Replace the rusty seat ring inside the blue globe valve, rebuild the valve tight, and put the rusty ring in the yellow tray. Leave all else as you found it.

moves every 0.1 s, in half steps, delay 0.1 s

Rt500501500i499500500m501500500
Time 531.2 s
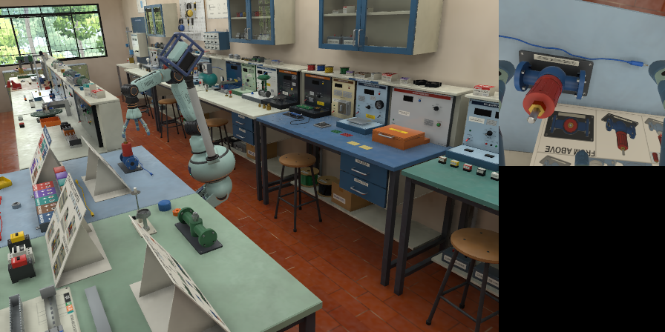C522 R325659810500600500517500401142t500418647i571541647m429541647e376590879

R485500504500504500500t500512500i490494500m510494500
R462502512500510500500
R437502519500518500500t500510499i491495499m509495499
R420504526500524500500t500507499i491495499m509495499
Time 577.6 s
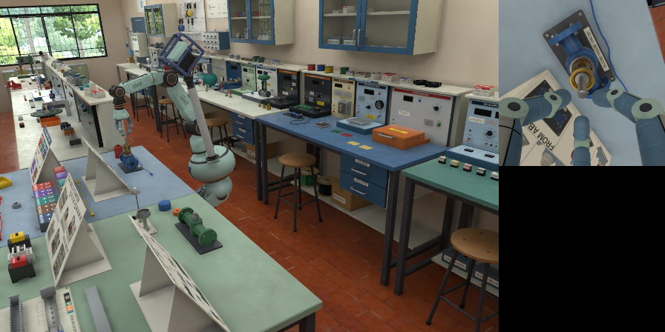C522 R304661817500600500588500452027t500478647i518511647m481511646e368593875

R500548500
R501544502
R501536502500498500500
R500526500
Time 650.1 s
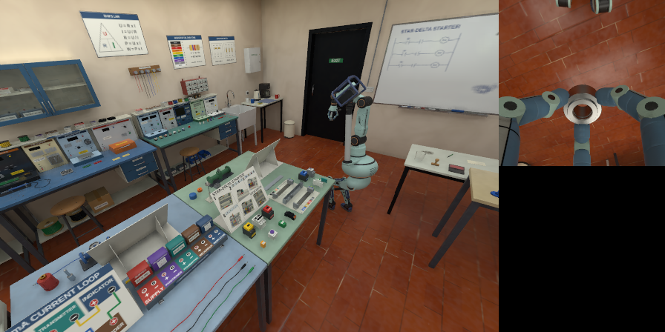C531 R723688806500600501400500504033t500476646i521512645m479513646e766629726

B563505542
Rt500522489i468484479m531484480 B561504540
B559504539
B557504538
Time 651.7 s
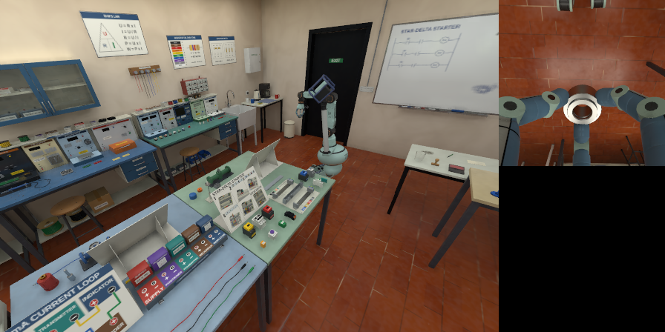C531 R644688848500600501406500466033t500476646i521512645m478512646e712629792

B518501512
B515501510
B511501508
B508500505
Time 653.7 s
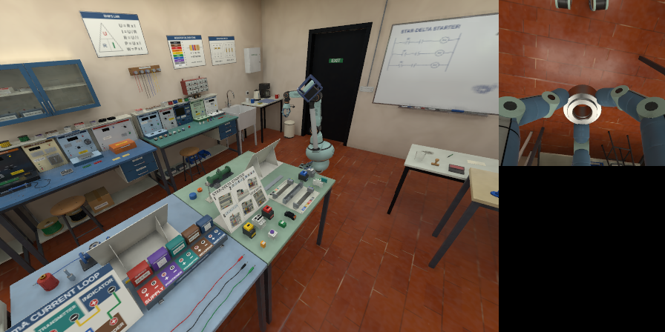C531 R604688861499600501413500451033t500476646i521512645m478512646e680629816

B548500525
B551500527
B553500529
B556500530
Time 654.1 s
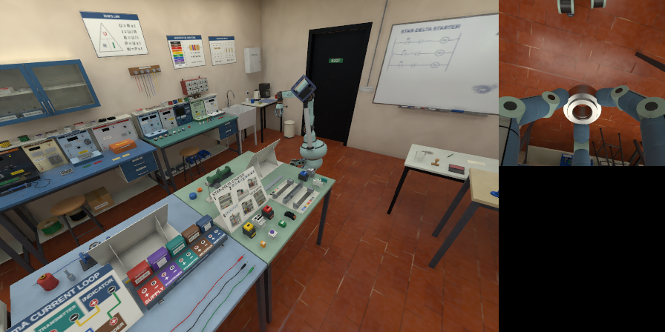C531 R579688867499600501418500443033t500476646i521512645m478512646e657629830

B558500530
B561500532
B562500533
B564500534
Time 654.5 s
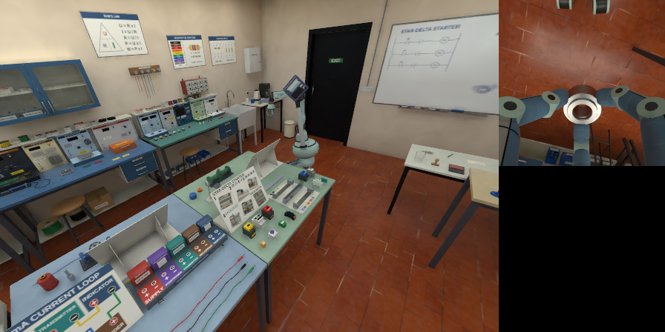C531 R555688870499600501423500437033t500476646i521512645m478512646e640629838

B566500535
B567501536
B569501537
Ri469484480m532485480 B571501538
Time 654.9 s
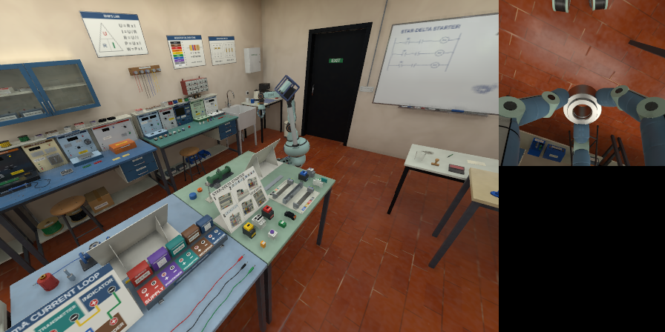C531 R525688871499600500430500429033t500476646i521512645m478512646e613629849

B573500539
B573500539
B574501539
B574501539
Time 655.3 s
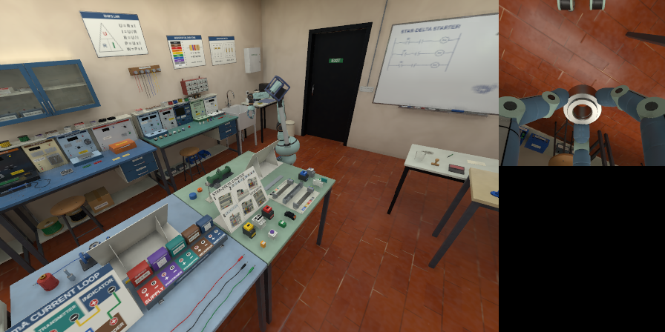C531 R492688869499600500439500421033t500476646i521512645m478512646e582629857

B575501540
B576501541
B576500541
B577500541
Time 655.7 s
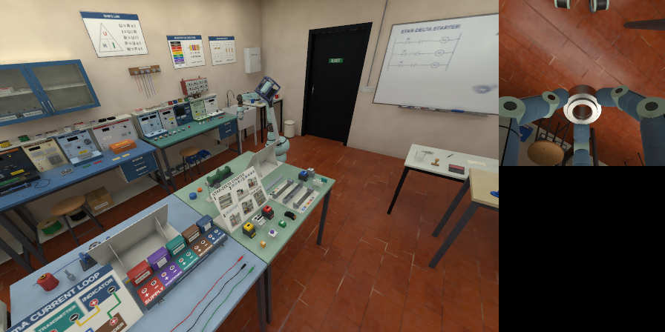C531 R455688861499600500450500413033t500476646i521512645m478512646e542629861

B577501541
B577501541
B576501540
B575501539
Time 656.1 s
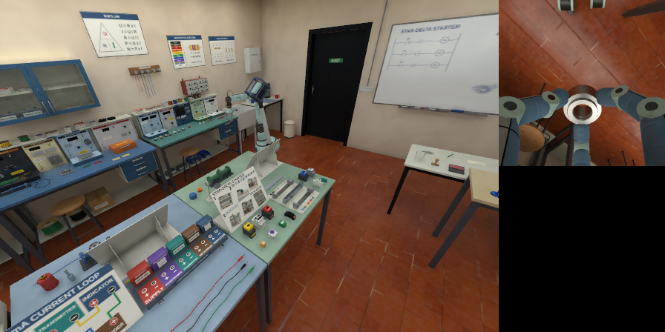C531 R426688851499600500460500408033t500476646i521512645m478512646e516629861

B574501539
B573500539
B572500539
B572501539
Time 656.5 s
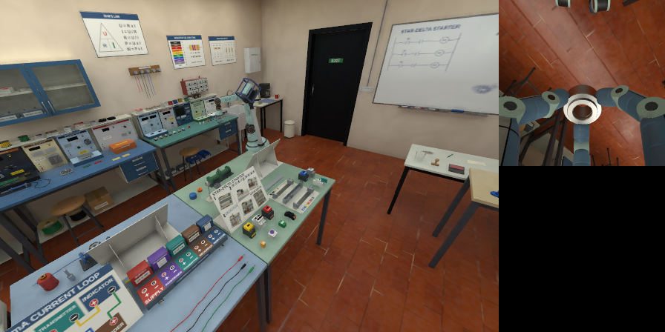C531 R395688836499600500471500404033t500476646i521512645m478512646e484629857

B570501538
B570500537
B568500535
B566500535
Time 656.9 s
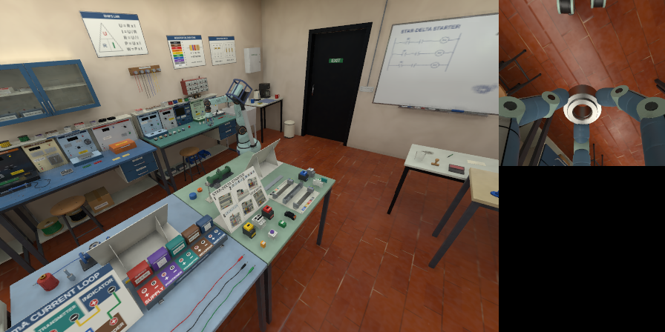C531 R368688819499600500482500402033t500476646i521512645m478512646e454629850

B564500534
B562500533
B559500532
B557500531
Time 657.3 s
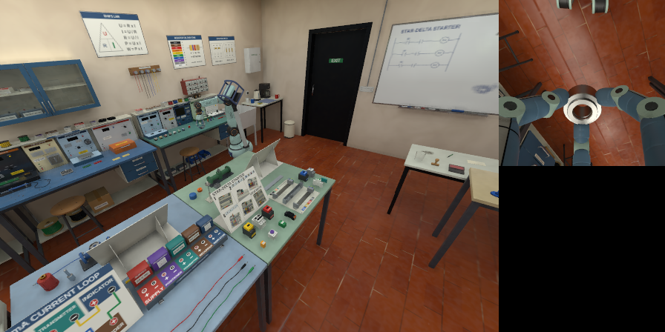C531 R346688801499600500493500400033t500476646i521512645m478512646e427629841

B555500529
B553500528
B550500527
B548500526
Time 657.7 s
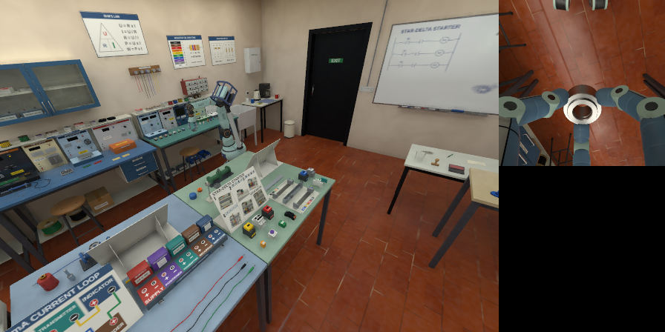C531 R326688782499600500503500400033t500476646i521512645m478512646e400629828

B545500523
B542500522
B539500521
B536500519
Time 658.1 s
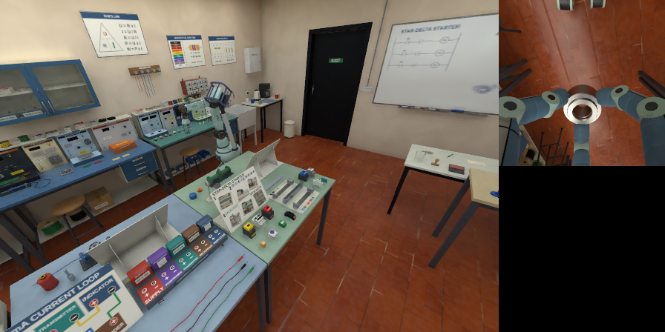C531 R315688769499600500509500400033t500476646i521512645m478512646e388629820

B533499518
B529499516
B526500514
B523500512
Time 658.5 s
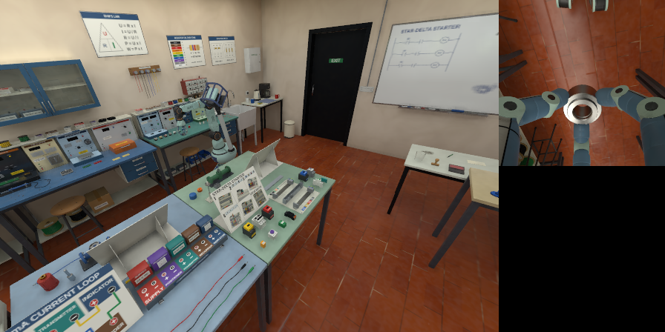C531 R305688757499600500514500401033t500476646i521512645m478512646e373629811

B520500510
B517499509
B513499507
B509500505
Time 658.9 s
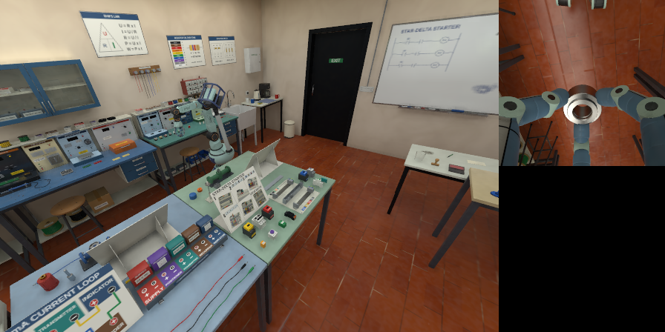C531 R301688751499600500517500401033t500476646i521512645m478512646e368629807

B506500503
hold
hold
hold
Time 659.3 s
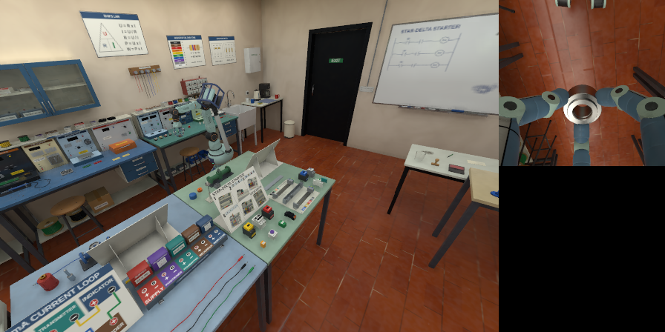C531 R300688749499600500517500402033t500476646i521512645m478512646e366629805

hold
hold
hold
hold
hold
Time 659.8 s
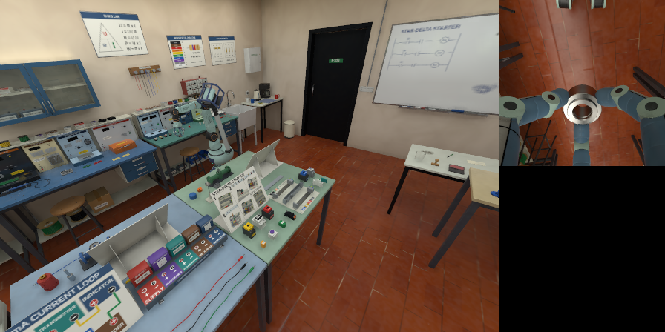C531 R300688749499600500517500402033t500476646i521512645m478512646e366629805

B501500501
B504499502
B508497504
B513496506
B516495508
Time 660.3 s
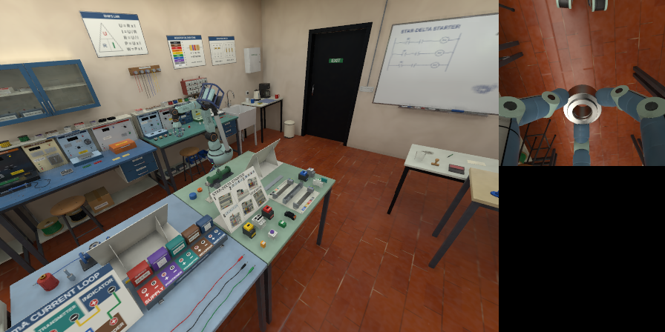C531 R298688748499600500518500402033t500476646i521512645m478512646e364629805

B519495510
B522494512
B526493513
B530491515
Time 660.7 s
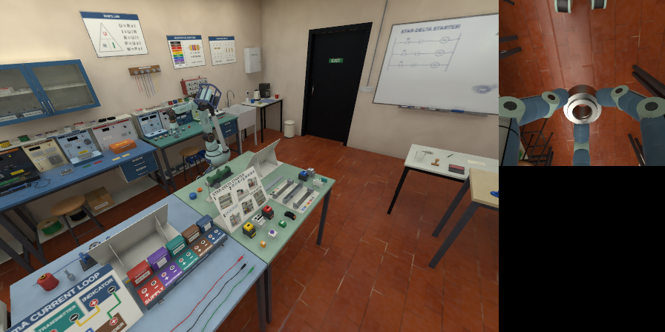C531 R292688742499600500521500402033t500476646i521512645m478512646e357629801

B533491517
B535490518
B538489519
B542488521
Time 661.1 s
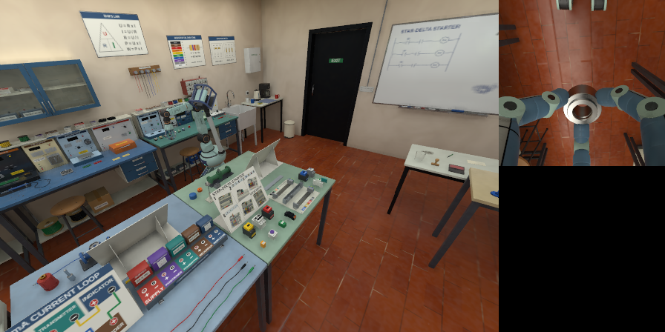C531 R281688732499600500526500404033t500476646i521512645m478512646e343629795

B545488523
B547487524
B550487526
B553486528
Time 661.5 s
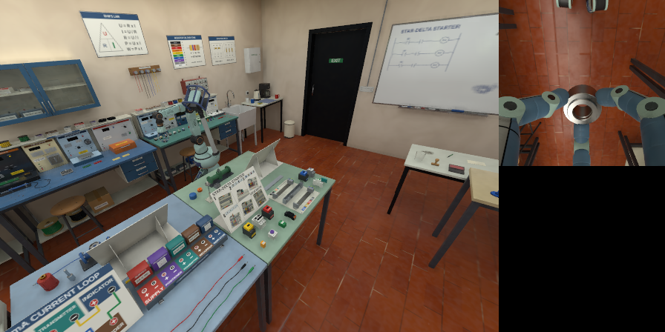C531 R268688717499600500533500406033t500476646i521512645m478512646e326629785

B555485528
B558484529
B560484531
B562484532
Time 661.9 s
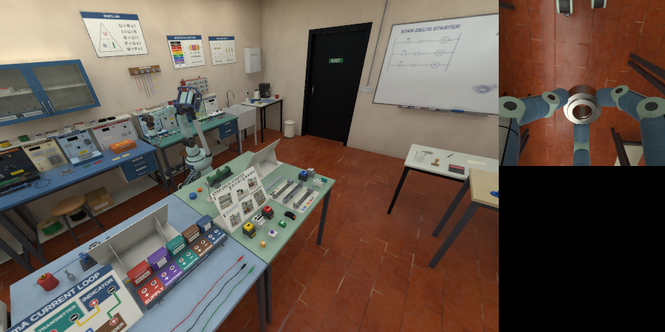C531 R253688698499600499541500409033t500476646i521512645m478512646e305629771

B563483532
B565482533
B568482535
B570482536
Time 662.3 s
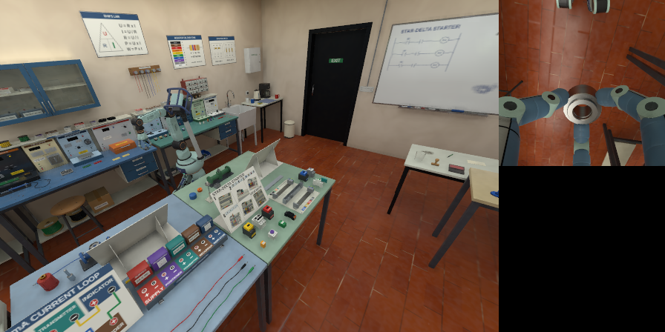C531 R238688675499600499550500414033t500476646i521512645m478512646e283629753

B571482536
B571481536
B572481536
B572481537
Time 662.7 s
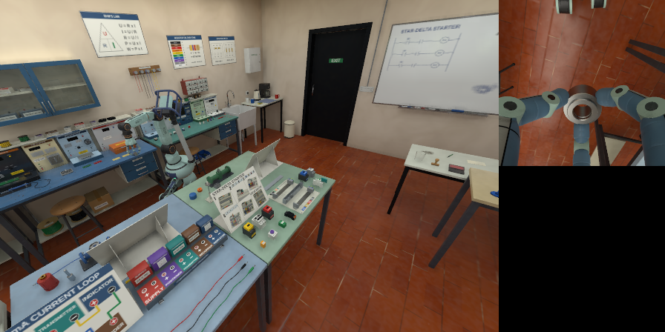C531 R224688647499600499559500420033t500476646i521512645m478512646e260629730

B573481538
B573481537
B574481537
B573481538
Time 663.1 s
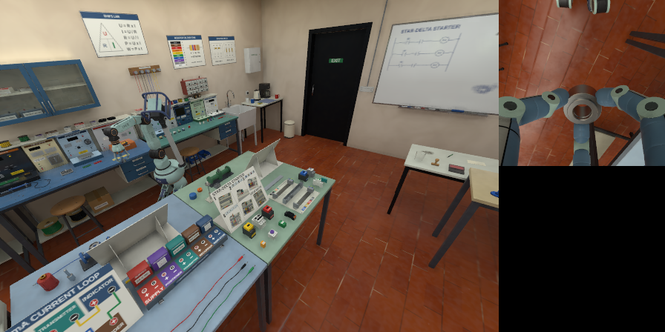C531 R213688618499600499568500427033t500476646i521512645m478512646e240629704

B573481538
B573481537
B572481536
B572481537
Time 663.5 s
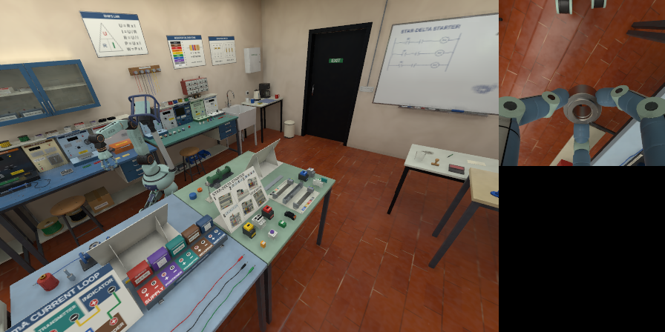C531 R205688587500600499576500435033t500476646i521512645m478512646e222629676

B571481536
B571481536
B569482535
B567483535
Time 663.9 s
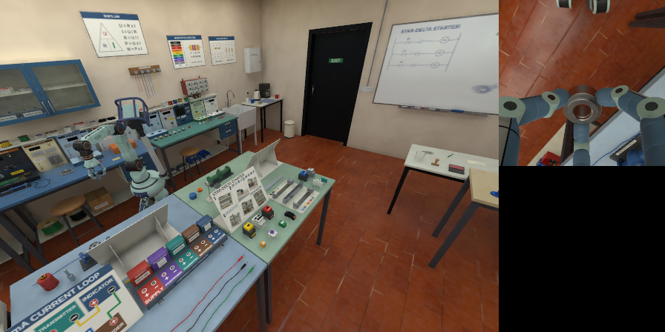C531 R201688556500600499583500444033t500476646i521512645m478512646e208629647

B565483534
B564483533
B562483531
B560484530
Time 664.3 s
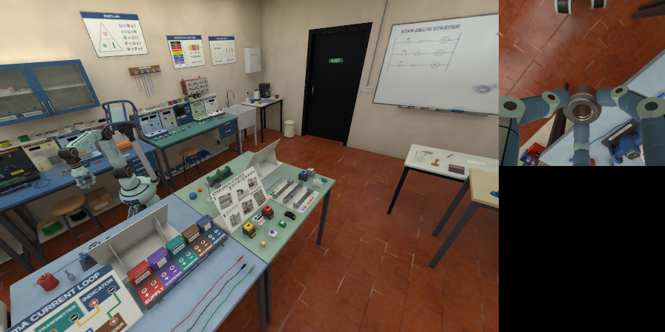C531 R201688528500600499588500453033t500476646i521512645m478512646e199629618

B558484529
B556485529
B553486528
B551486526
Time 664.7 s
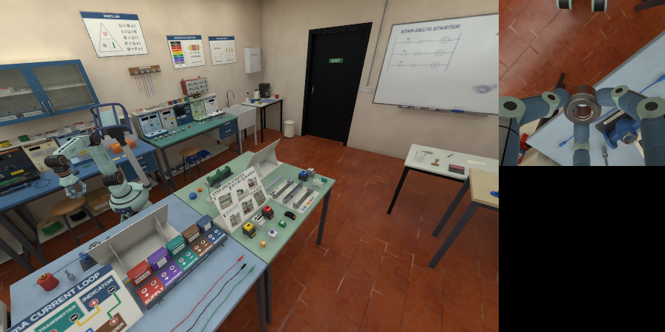C531 R203688503500600499592500461033t500476646i521512645m478512646e192629592

B548487524
B545487523
B542488522
Rt499523489m533486479 B540489521
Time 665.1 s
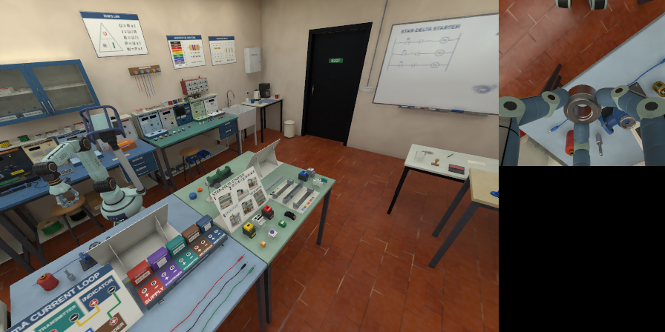C531 R206688483500600499595500468033t500476646i521512645m478512646e189629571

B536490519
B533491517
B530492515
B527492513
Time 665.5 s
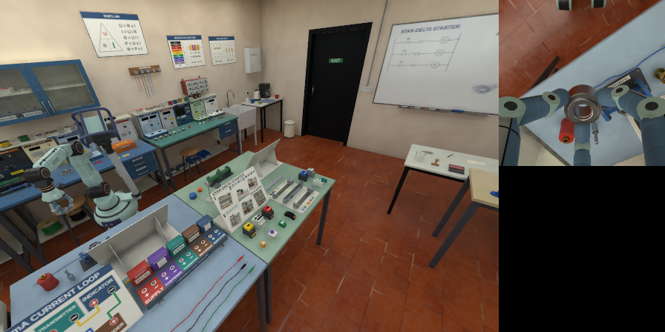C531 R209688468500600499596500473033t500477646i522513646m479513646e187629554

B523493512
B519494510
Rt499522489m532484479 B516496508
B512497506
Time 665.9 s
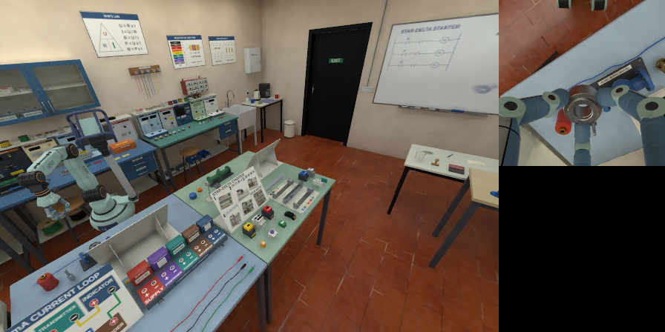C531 R212688459500600499597500476033t500477646i522513646m479513645e187629543

B509497505
B505498503
hold
hold
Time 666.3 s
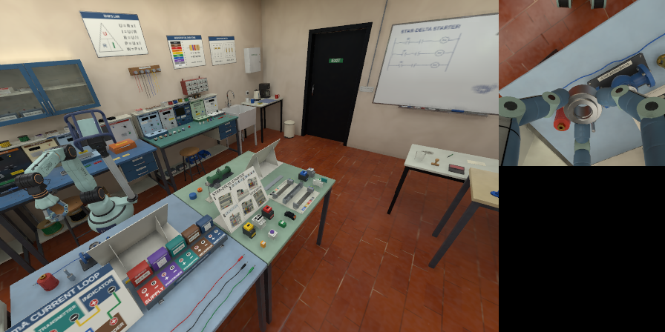C531 R213688456500600499597500477033t500477646i522513646m479513645e187629539

hold
hold
R502500498
R520510493
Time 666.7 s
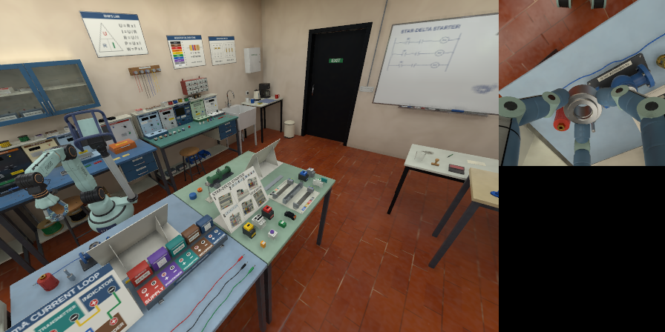C531 R213688456500600499597500477033t500477646i522513646m479513645e187629539

R543522484
R563532475
R577538472
R583542470
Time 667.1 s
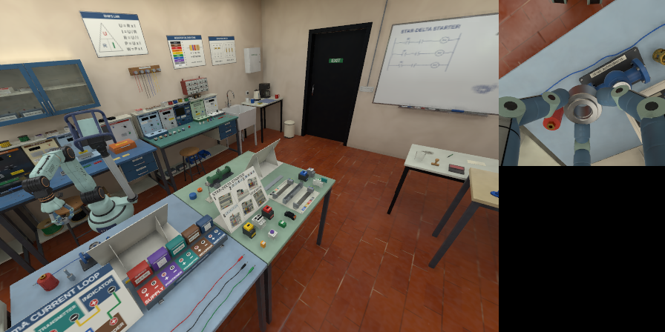C531 R225695451499600499597500477033t500477646i522513646m479513645e189630530

R583546470
R579552472
R573556471500500498500
R565566475
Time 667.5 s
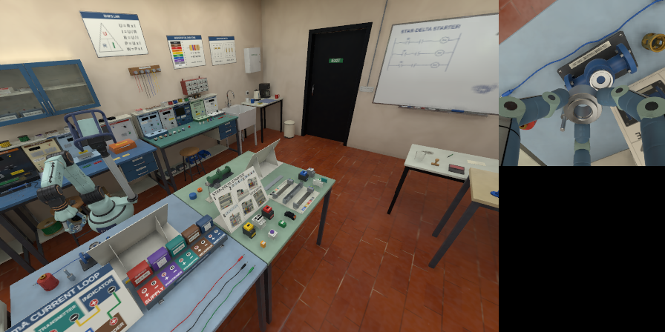C531 R241704445499600500597501477033t500477646i522513646m479513645e195632520

R553572480
R533564490
R514550495
R504528498
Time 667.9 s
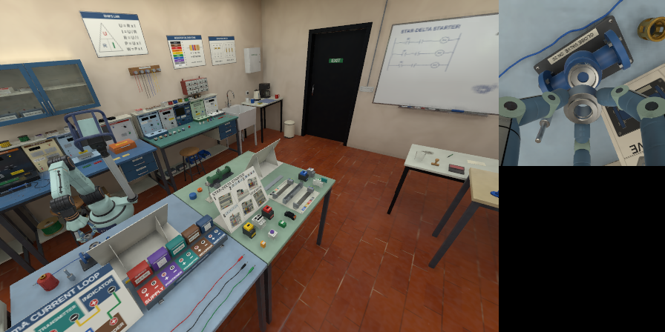C531 R250718442500600500597500477033t500477646i522513646m479513645e202636511

hold
hold
hold
R498520502
R498540504498500502500
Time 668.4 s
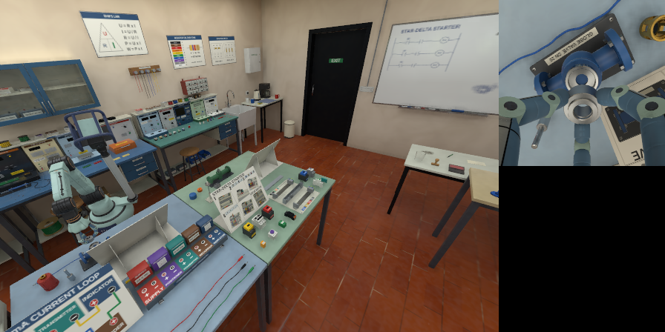C531 R251721441500600500597500477033t500477646i522513646m479513645e203637510

R498546504496500502500t499522489i469485480m531483479
R498542504
R498530502498500500500
R500518502
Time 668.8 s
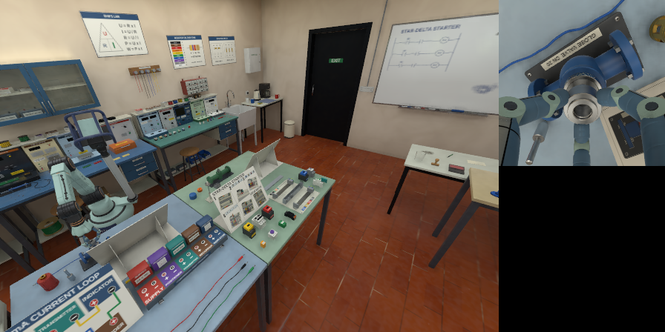C531 R250730442499600498597500478033t500477646i521513645m478512645e204637509

R500512502
R500512500
hold
hold
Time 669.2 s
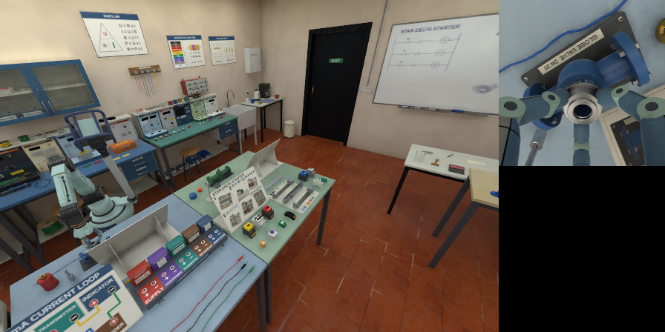C531 R250734442499600497597500477033t500477646i521513645m478512645e204638508

R500504500t499517492i476488487m526488485
Rt500506498i491496497m509495497
Rt500499500i501500500m499500500
Rt500497500i503502500m498501500
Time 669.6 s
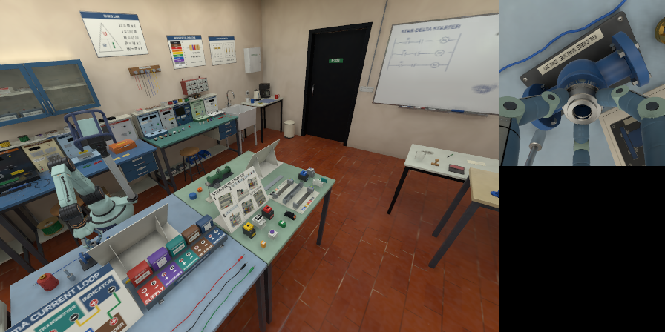C531 R250734442500600498597500477034t500475646i521513645m477512646e204638508

Rt500496500i504503501m497503500
Rt500490500i510506502m493506500
Ri512506502m492506500
Ri509504501m495503500
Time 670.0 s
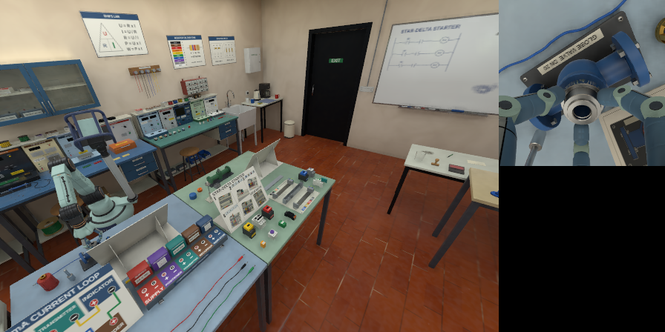C531 R250734442500600498597500477044t500470646i525515645m473515646e204638508

Ri502501500m499501500
hold
Ri498499500
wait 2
R500476500
R504456504t500499500i501500500m499500500
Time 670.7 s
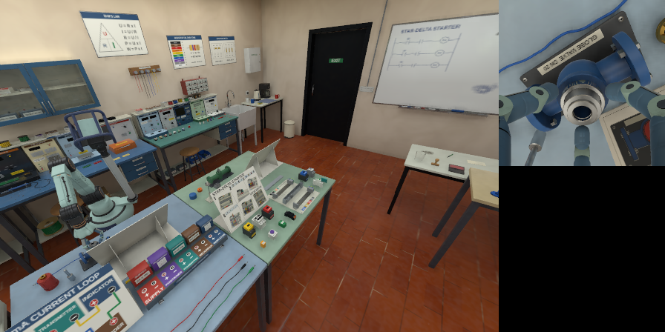C531 R250734442499600497597500477056t500464646i531518646m469518646e204638508

R525456525
R550468546
R565480561502500500500
R569494567
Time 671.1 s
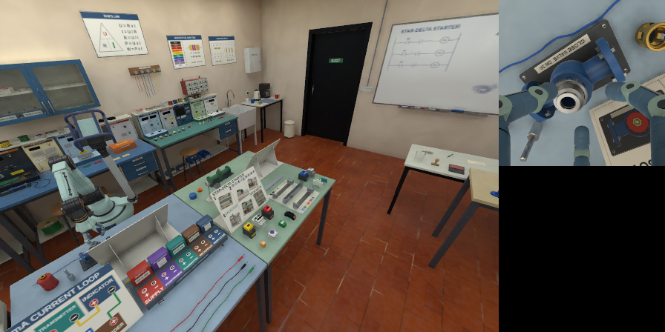C531 R256725447499600497597500477057t500463646i532518646m468518646e203636512

R571508569504500500500
R567520567
R557542557502500498500
R542564542502500498500
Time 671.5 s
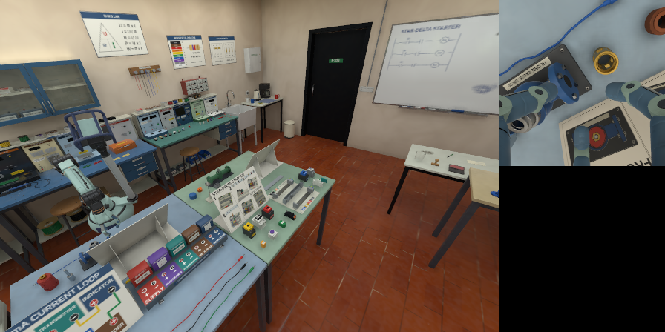C531 R271727462499600499597501477057t500463646i532518646m468518646e207636514

R523568523
R510554508502500498500
R502528504
hold
